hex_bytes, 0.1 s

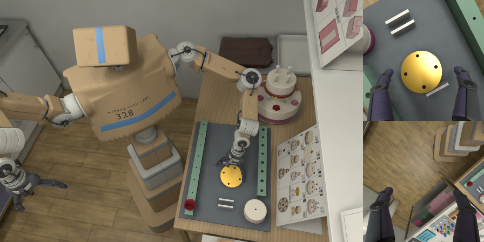R -557 836 328, 0 100 0, 88 0 48, 126, tips 0 -74 146, 0 74 147. L 102 1256 579, -20 95 -22, -79 -3 61, 126, tips 0 75 146, 0 -74 146. Base. Camera 1322, -9 81 58, 99 11 0

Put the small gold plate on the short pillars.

80080080080080080000080080080080080080080280C8028518C67BF000800800800800800800800800800
